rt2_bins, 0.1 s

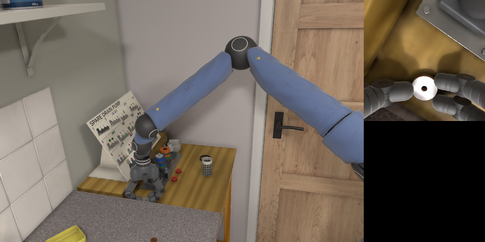R 743 -641 7, 4 1 -100, -99 -11 -4, 24, tips 0 -25 159, 15 21 160, -15 22 160. Base. Camera 701 365 795, -11 -91 -40, -99 14 -4

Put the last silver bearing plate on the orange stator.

0 128 127 132 128 128 128 240 128 129 128 128 127 128 128 127 127 128 128 128
